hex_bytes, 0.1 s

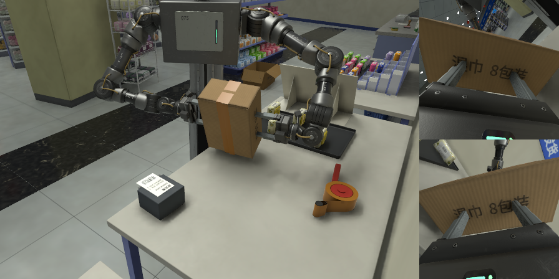R -8 527 1146, 89 0 -46, -15 -95 -28, 98. L 198 525 1041, -89 1 45, 15 95 28, 98. Base. Camera 1494, 0 49 87, 100 0 0

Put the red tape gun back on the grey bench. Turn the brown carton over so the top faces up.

8097FE7E67E67D88E21A27E97F98197F282571E198800800800
